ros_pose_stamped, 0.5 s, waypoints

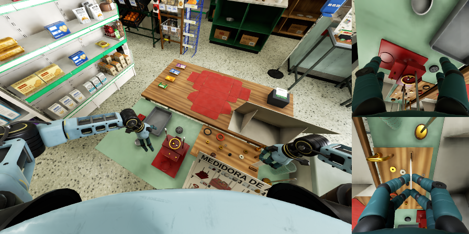R 261 -458 190, 3 6 -100, -88 48 0, 0, tips 18 -5 130, 19 8 131, -19 5 131, -19 -6 131. L 397 136 160, -2 -25 -97, 100 -6 0, 112, tips 19 66 131, 19 -66 131, -19 -66 131, -19 66 131. Base. Camera 123 -3 801, 55 -1 -84, -2 -100 0
right_pose: {position: {x: 0.2606, y: -0.4576, z: 0.1897}, orientation: {x: -0.508, y: 0.861, z: 0.018, w: 0.030}}
right_gripper: {position: 0.0000}
right_thumb: {thumb_x: 0.0185, thumb_y: -0.0054, thumb_z: 0.1303}
right_index: {index_x: 0.0186, index_y: 0.0082, index_z: 0.1309}
right_middle: {middle_x: -0.0186, middle_y: 0.0050, middle_z: 0.1312}
right_ring: {ring_x: -0.0186, ring_y: -0.0056, ring_z: 0.1312}
left_pose: {position: {x: 0.3969, y: 0.1365, z: 0.1604}, orientation: {x: 0.722, y: 0.680, z: -0.094, w: 0.087}}
left_gripper: {position: 0.1117}
left_thumb: {thumb_x: 0.0186, thumb_y: 0.0661, thumb_z: 0.1310}
left_index: {index_x: 0.0186, index_y: -0.0661, index_z: 0.1310}
left_middle: {middle_x: -0.0186, middle_y: -0.0661, middle_z: 0.1310}
left_ring: {ring_x: -0.0186, ring_y: 0.0661, ring_z: 0.1310}
base: {forward: 0.0000, left: 0.0000, turn_left: 0.000}

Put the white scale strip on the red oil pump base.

right_pose: {position: {x: 0.3392, y: -0.2682, z: 0.2374}, orientation: {x: -0.508, y: 0.861, z: 0.019, w: 0.030}}
right_thumb: {thumb_x: 0.0185, thumb_y: 0.0066, thumb_z: 0.1245}
right_index: {index_x: 0.0186, index_y: -0.0105, index_z: 0.1208}
right_middle: {middle_x: -0.0186, middle_y: -0.0148, middle_z: 0.1200}
right_ring: {ring_x: -0.0186, ring_y: 0.0144, ring_z: 0.1201}
left_pose: {position: {x: 0.3970, y: 0.1367, z: 0.1604}, orientation: {x: 0.722, y: 0.680, z: -0.094, w: 0.087}}
base: {forward: 0.0001, left: 0.0000, turn_left: 0.000}
